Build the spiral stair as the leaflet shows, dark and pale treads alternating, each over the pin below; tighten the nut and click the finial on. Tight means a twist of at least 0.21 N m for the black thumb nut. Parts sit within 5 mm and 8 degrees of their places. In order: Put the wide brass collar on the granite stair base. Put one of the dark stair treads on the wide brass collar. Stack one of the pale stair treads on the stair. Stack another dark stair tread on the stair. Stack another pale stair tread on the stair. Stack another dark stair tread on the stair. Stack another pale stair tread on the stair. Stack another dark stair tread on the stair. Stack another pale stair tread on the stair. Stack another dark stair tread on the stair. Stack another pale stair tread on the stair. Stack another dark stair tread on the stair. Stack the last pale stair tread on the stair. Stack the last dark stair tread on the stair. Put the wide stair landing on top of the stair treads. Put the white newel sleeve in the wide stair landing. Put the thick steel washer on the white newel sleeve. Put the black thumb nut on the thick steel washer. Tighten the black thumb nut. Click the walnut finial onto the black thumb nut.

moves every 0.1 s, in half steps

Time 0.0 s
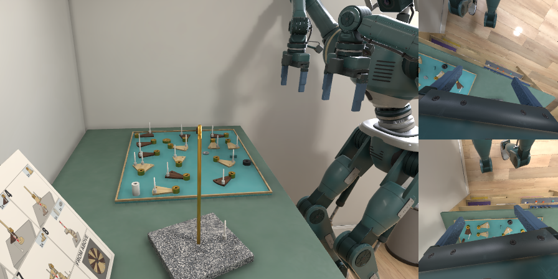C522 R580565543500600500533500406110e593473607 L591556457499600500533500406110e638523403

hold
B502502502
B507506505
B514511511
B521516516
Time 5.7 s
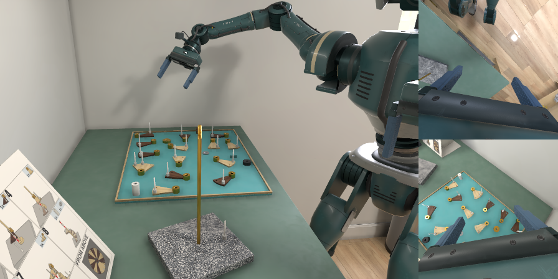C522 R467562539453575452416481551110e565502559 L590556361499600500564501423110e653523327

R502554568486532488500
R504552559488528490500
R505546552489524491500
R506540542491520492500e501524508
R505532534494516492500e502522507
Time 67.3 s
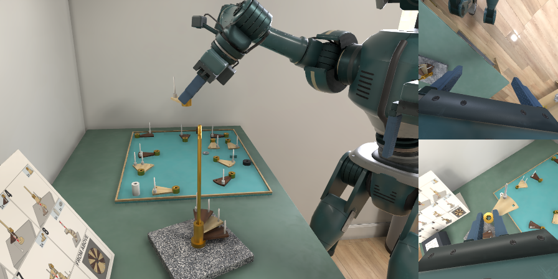C522 R489545416437576514521500598021e517506486 L590556361499600500564500423110e653524327

R515482402501496508500e523480406
R515492400e524496405
R513500414500498503500e525500419
R511502435
R505504467499498502500
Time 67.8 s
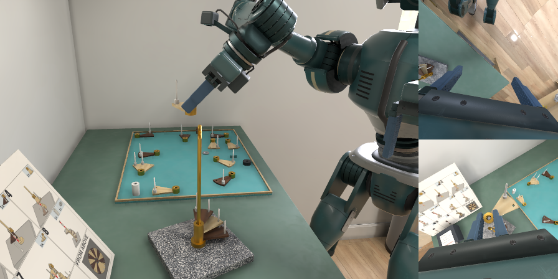C522 R492544394434574513520500598021e524504463 L590556361499600500564500423110e653524327

R502502491
hold
hold
R508502497
R518504494
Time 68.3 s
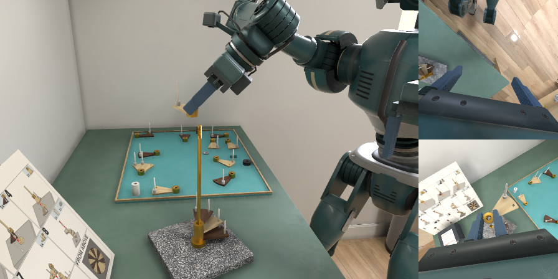C522 R494544393434574512519500598021e524504462 L590556361499600500564500423110e653524327

R521508494
R517510496
R508512497
R504510498
R500510500
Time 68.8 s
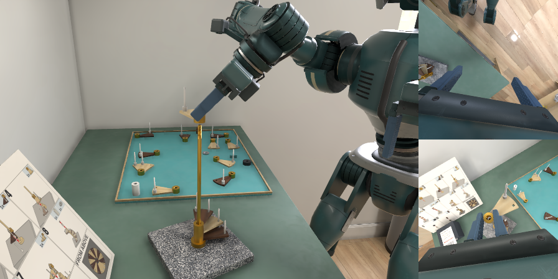C522 R497547392434574512519500598021e525505460 L590556361499600500564500423110e653524327

R500510500
R500510500
R500510500
R500514500
R500518500
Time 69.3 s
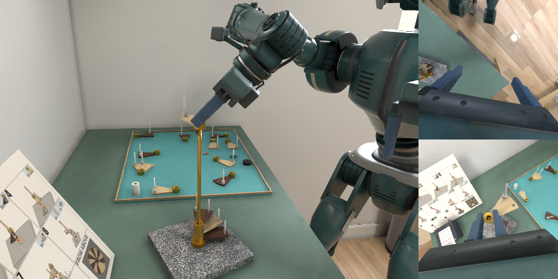C522 R497550392434574513519500598021e524506460 L590556361499600500564500423110e653524327

R500526500
R500534500
R500548500
R500562500
R497574500
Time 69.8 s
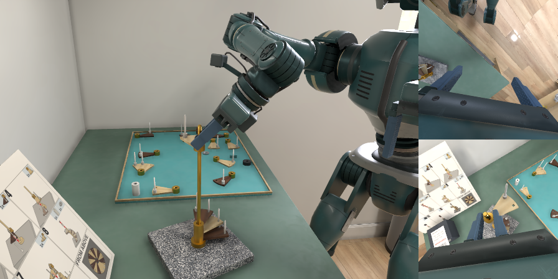C522 R497563392434574513519500598021e523512459 L590556361499600500564500423110e653524327

R498580499
R498582499
R497582500
R497578500
R498574499
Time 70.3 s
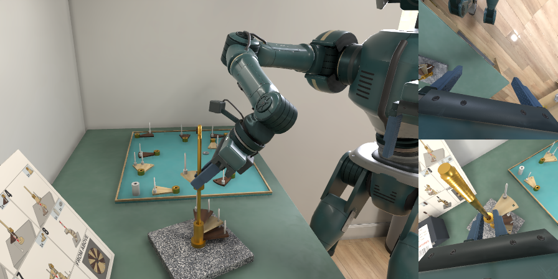C522 R497585393434574513519500598021e521523457 L591556361499600500564500423110e653524327

R498562499
R497548500
R497534500
R497526500
R498524499
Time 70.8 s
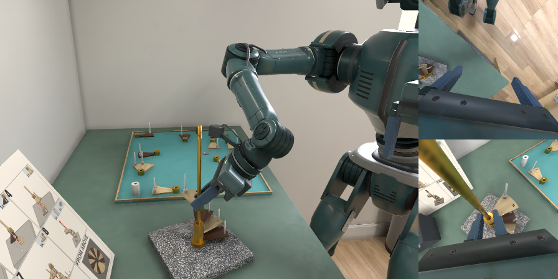C522 R497597393434574513519500598021e522530455 L590556361499600500564500423110e653524327

R498524499
R497530500e504512493
R497536500e504516493
R498534499e505514491
R498526499e504514493
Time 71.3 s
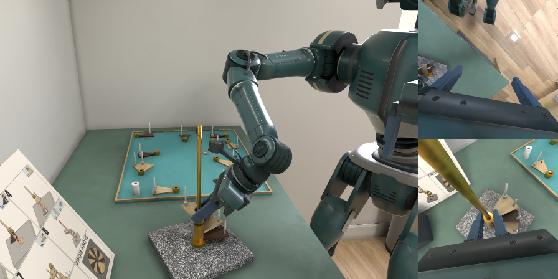C522 R497605392434574513519500598021e523534454 L590556361499600500564500423110e653524327

R497514500
hold
hold
hold
R497502500500500500515
R497502500500500500513
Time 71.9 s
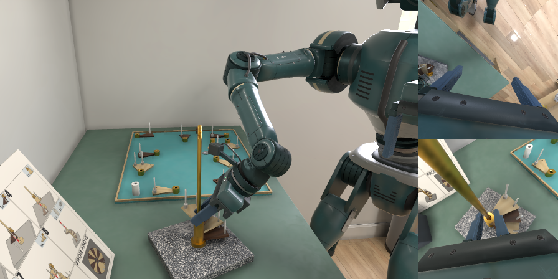C522 R497606392434574513519500598029e523535454 L590556361499600500564500423110e653524327

hold
hold
hold
hold
R521480497500504500500
R541454495500510500500
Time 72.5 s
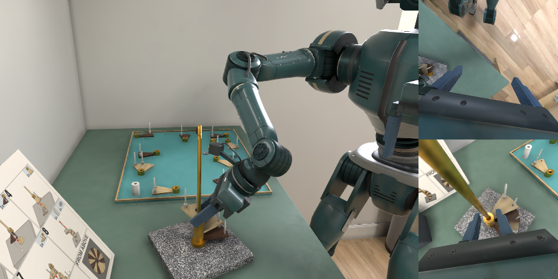C522 R498604392434574514520500598034e523534453 L590556361499600500564500423110e653524327

R553432506500514497500
R550428527498516496500
R519446561498516493500
R487472589499514492500
R466492600498510490500
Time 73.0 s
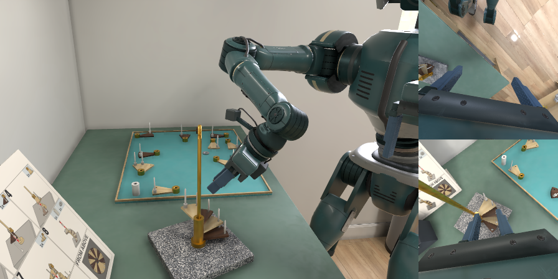C522 R506590401439577520532500595034e519526462 L591556361499600500564501423110e653524327

R459504600497508492500e469490600
R458506598497508492500e478490600
R458506598498508490500
R458506598499508492500
R456508597498508493500
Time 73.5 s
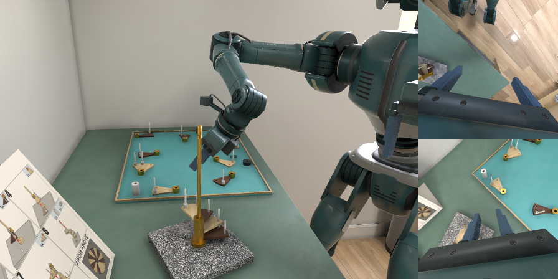C522 R496591428447582522539500592034e513525490 L590556361499600500564501423110e653524327

R456508597497506495500
R458508598498506496500
R458508598500506497500e518504589
R458510598500506497500e523504583
R458510598500506500500e529508586
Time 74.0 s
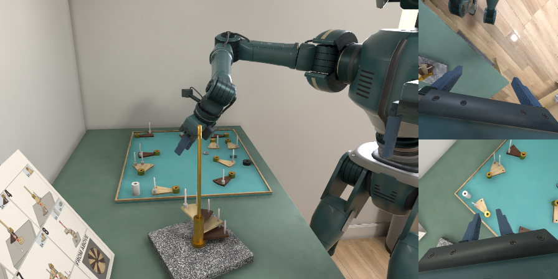C522 R482593458453585524545500589034e517526517 L590556361499600500564501423110e653523327

R458510598e533512578
R458512598503504503500
R456512597502504504500
R455514598503504505500
R456514600505504507500
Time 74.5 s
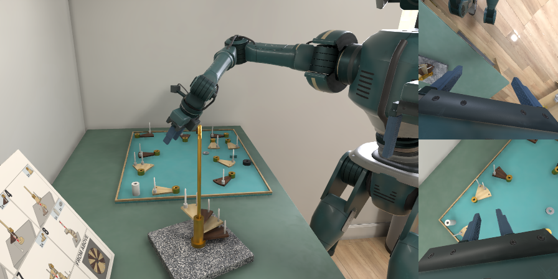C522 R470596485451583527548500588034e527530536 L590556361499600500564501423110e653524327

R458514598506504508500
R458514598505504510500
R458514598505504510500
R458514598506502511500
R456516597507502514500
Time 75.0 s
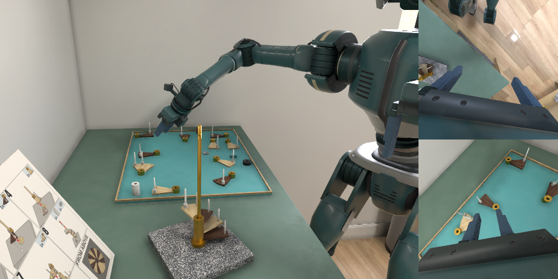C522 R458600512445577532551500586034e536533547 L590556361499600500564500423110e653524327

R458518598507502514500
R458518598508502512500
R458516598510502513500
R456516597508502515500
R459516594507502514500
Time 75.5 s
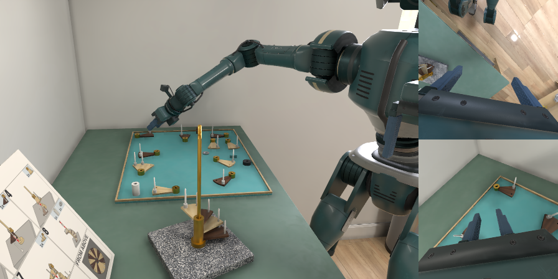C522 R446605539437567539553500585034e539534550 L590556361499600500564500423110e653524327

R463512579506500511500
R473510559506500508500
R487506531
R495502509500500503500
hold
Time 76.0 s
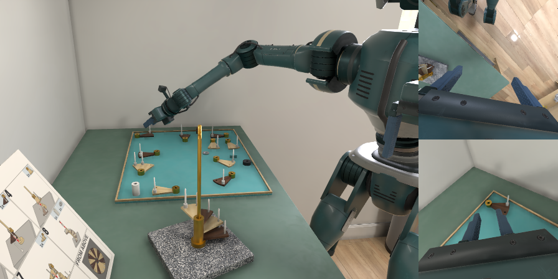C522 R440608553433562542553500585034e538535549 L590556361499600500564500423110e653524327

hold
R481516510
R462534523
R451546529
R451548532
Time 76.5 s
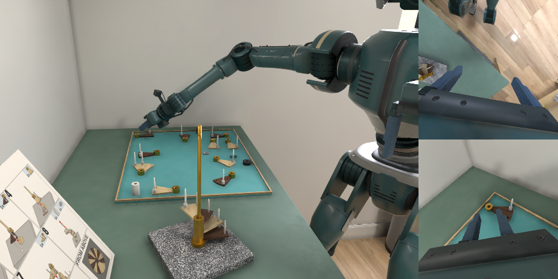C522 R433614557433562542553500585034e531537542 L590556361499600500564500423110e653524327

R457540526
R466532518
R477524515
R484516510
R490506505
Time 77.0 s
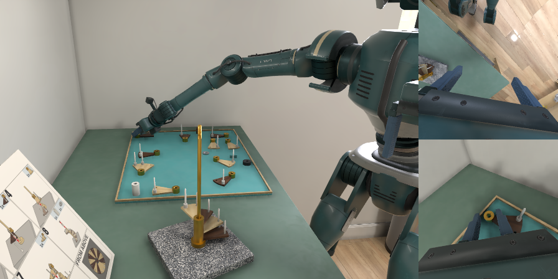C522 R425622562433562542553500585034e524547529 L590556361499600500564500423110e653524327

hold
hold
hold
R500502500500500500466
hold
R500500500
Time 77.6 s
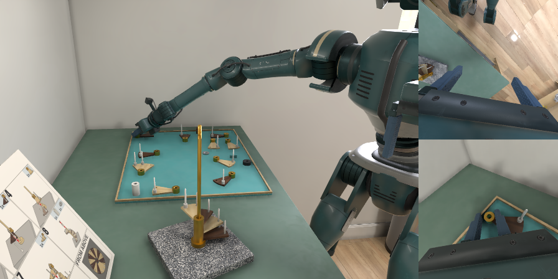C522 R425622563433561542553500585024e523547528 L590556361499600500564500423110e653524327

hold
hold
hold
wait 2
R500468500
R501436498
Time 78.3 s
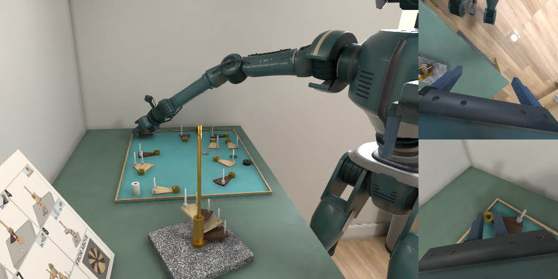C522 R425618562433561542553500585021e524545530 L590556361499600500564500423110e653524327

R510418482497494497500
R518418458497486495500
R527432431497478492500
R534450411495472490500
R537458402495468488500
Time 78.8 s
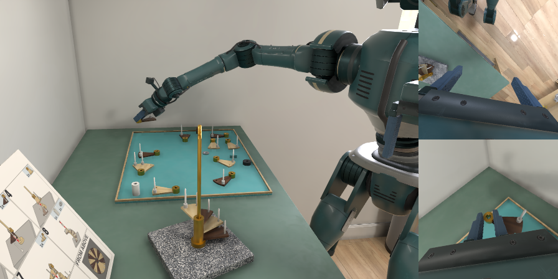C522 R432599546431567527537500593021e536534547 L590556361499600500564500423110e653524327

R538460401496468486500
R539460402496468486500
R539460402496468486500
R539460402496470486500
R539462399499470486500
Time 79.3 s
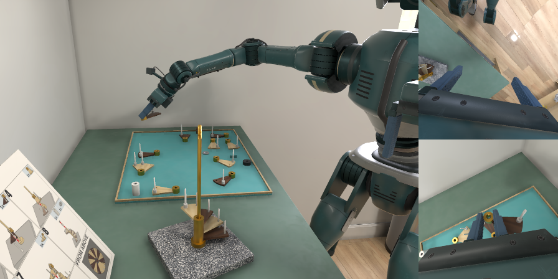C522 R442588519435576506509500600021e542533553 L590556361499600500564500423110e653524327

R539462399499468486500
R539460399499468489500
R539460402499468492500
R539460402501468493500
R539460402501470496500
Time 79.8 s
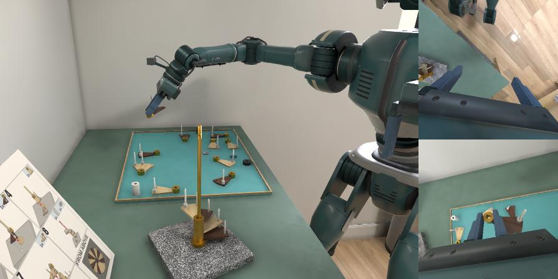C522 R453577492443581488479500598021e540532551 L590556361499600500564500423110e653524327

R539460402500470497500
R539458402499470502500
R538458404497470503500
R538458404496468507500
R539458402495468509500
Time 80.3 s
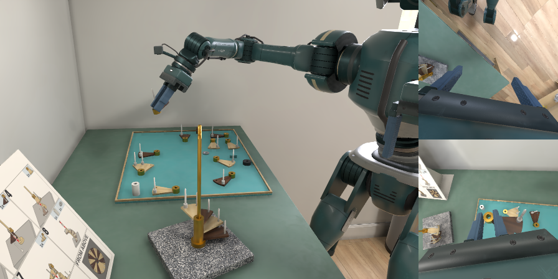C522 R464565466446579470452500588021e534531546 L590556361499600500564500423110e653524327

R539456402494470510500
R538456401492470509500e477482472 Le502500501
R539458402492468509500
R539454402491468511500
R541458400489468509500
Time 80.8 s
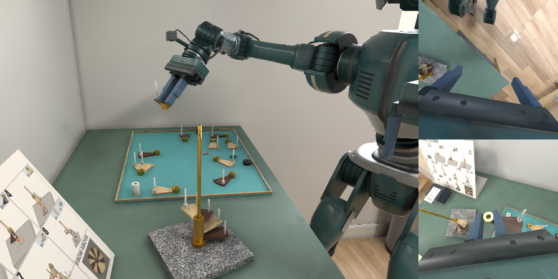C522 R475553438451571449428500570021e528527537 L590556361499600500564500423110e653524327

R541458400489470509500
R541460400491470508500
R541466400490468505500
R542474399490468505500e474480444
R543482397493470505500
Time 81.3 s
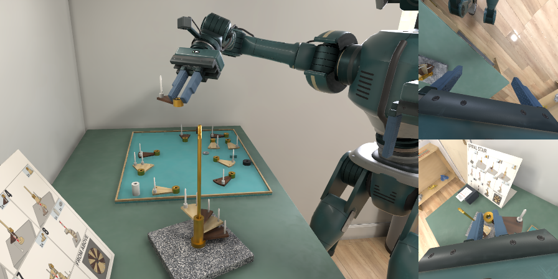C522 R487544411465563431411500546021e520522523 L590556361499600500564500423110e653523327

R543488397495472503500
R542496402497472500500
R535500417497476500500
R528502434499484502500
R516502466500492500500
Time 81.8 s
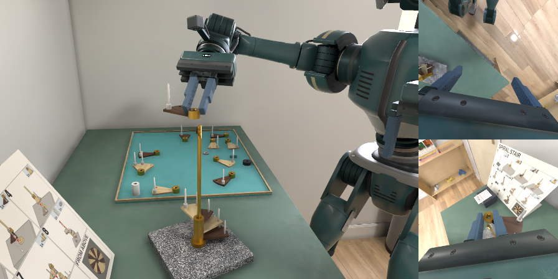C522 R496544388479562424403500526021e515521505 L590556361499600500564500423110e653523327

R505502491
R499500502
hold
hold
hold
R503502508
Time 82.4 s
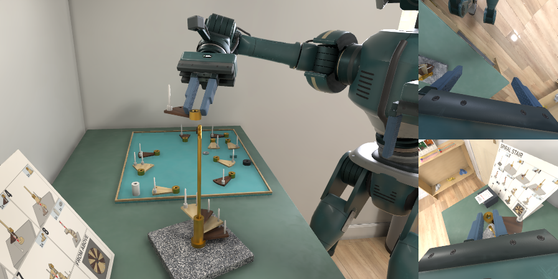C522 R497544388480562424403500526021e514521504 L590556361499600500564500423110e653523327

R508506515e504494520
R508510515e504496520
R508510512e503502515
R505510507500500500500e501506508
R502510501
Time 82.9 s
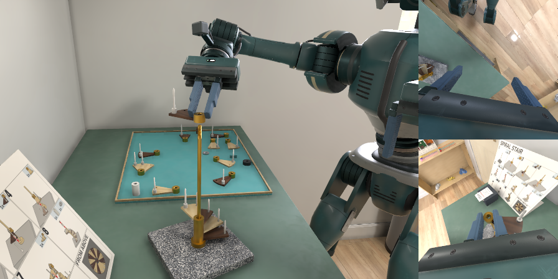C522 R498546391480562424403500526021e515521507 L590556361499600500564500423110e653523327

R500508500
R500508500
R500510500
R500512500
R500514500
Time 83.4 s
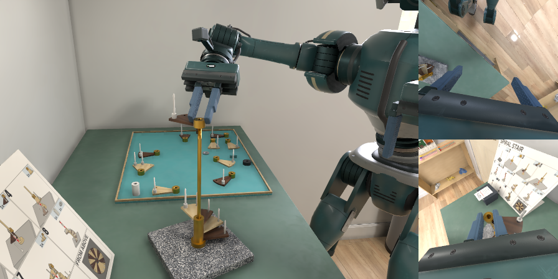C522 R498549391480562424403500526021e515522508 L590556361499600500564500423110e653523327

R500518500
R500528500
R500538500
R500554500
R500568500
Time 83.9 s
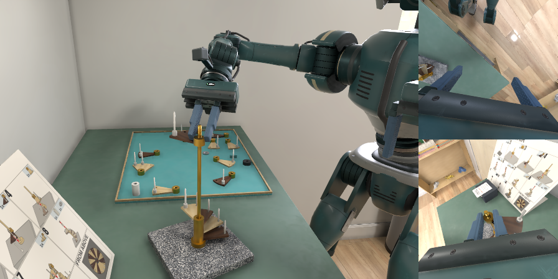C522 R498560391480562424403500526021e515526508 L590556361499600500564500423110e653523327

R497580500
R497586500e498526499
R497588500
R497584500
R497572500
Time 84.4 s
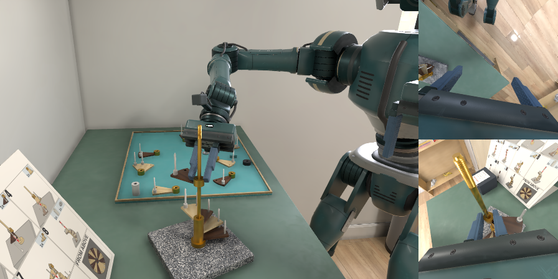C522 R499583391480561423403501525021e514534507 L591556361499600500564500423110e653524327

R497562500
R497546500
R497532500
R497526500
R497526500
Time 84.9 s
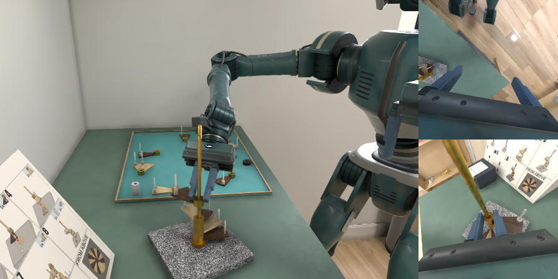C522 R499594391480561424403501525021e514540506 L591556361499600500564500423110e653524327

R497530500
R497536500e501514493
R497536500e501514493
R497528500e501512496
R497516500e501510496
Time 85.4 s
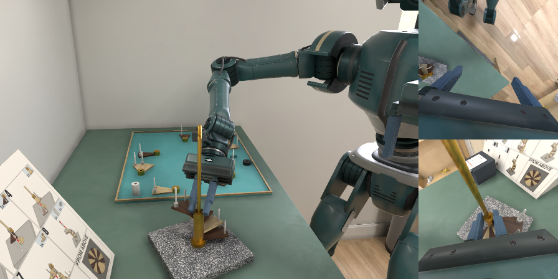C522 R499601391480561423403501525021e515544504 L591556361499600500564500423110e653523327

Re500502497
hold
hold
R497506500500502500514
hold
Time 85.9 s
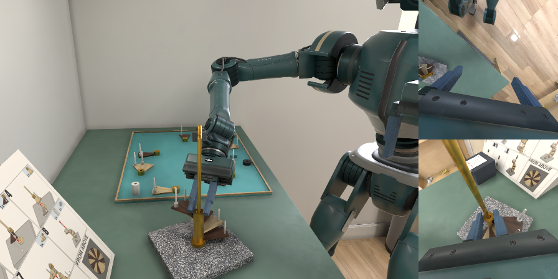C522 R499601391480561423403501526023e515545505 L591556361499600500564500423110e653524327

hold
hold
hold
hold
R506488521501504498500
R512470544501510498500
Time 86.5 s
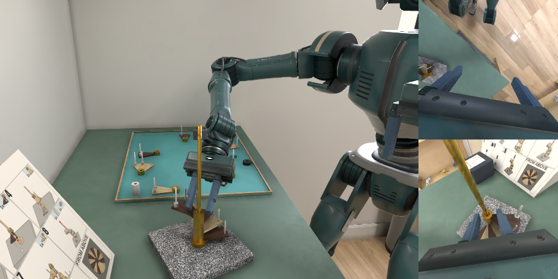C522 R499600394478561424404500528035e515545506 L590556361499600500564500423110e653524327

R515454563500514500500
R513452577503518500500
R507460587504520498500
R500470592504520498500
R490488597505520497500
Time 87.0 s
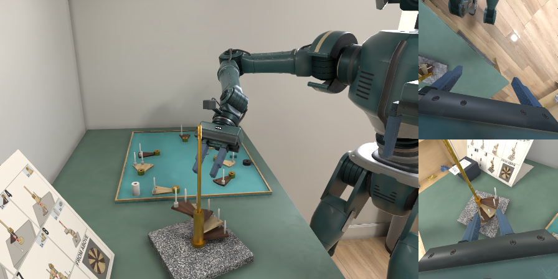C522 R500589417465563431411500545035e521541527 L590556361499600500564501423110e653524327

R482504598507520495500
R478518597508518494500
R478526597510518495500
R477532594510518495500
R477536591507518495500
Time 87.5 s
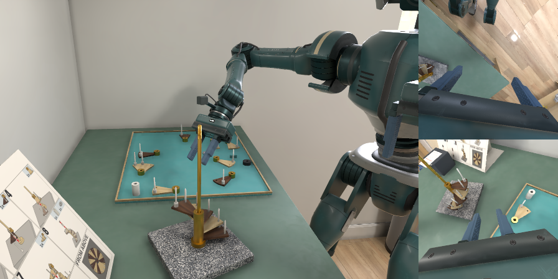C522 R494595444457570443420500560035e533536544 L590556361499600500564501423110e653524327

R477540591505518494500
R478540587507516495500
R483536572507514495500
R487528555504510495500
R492516530503506497500
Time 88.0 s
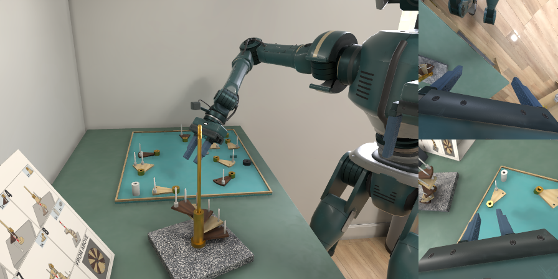C522 R490605463453574452428500570035e541533552 L590556361499600500564500423110e653524327

hold
hold
hold
R486518485
R472540471
R466554463
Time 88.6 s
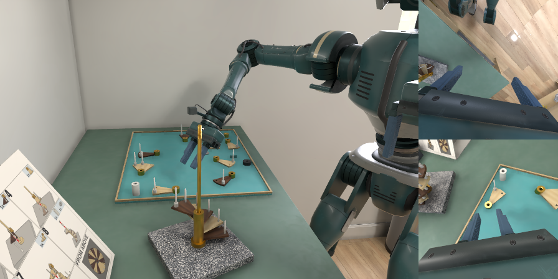C522 R487609460454575452428500570035e538535549 L591556361499600500564500423110e653524327

R466556463e452526451
R471548470
R474536475
R483528483
R489518488
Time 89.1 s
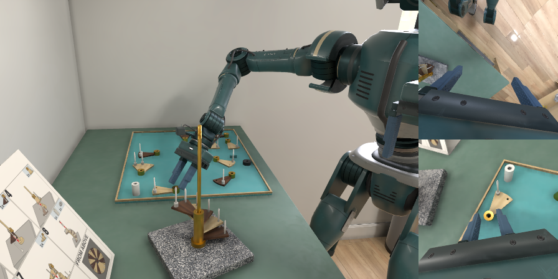C522 R479621452454575452428500570035e528541538 L590556361499600500564500423110e653523327

R494510495
hold
hold
hold
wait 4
R499500502499500502465
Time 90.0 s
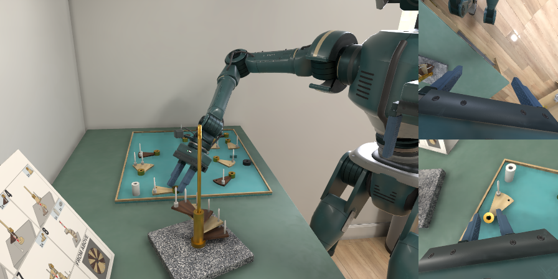C522 R478622452454575452428500570035e528542537 L590556361499600500564500423110e653523327

hold
hold
hold
hold
hold
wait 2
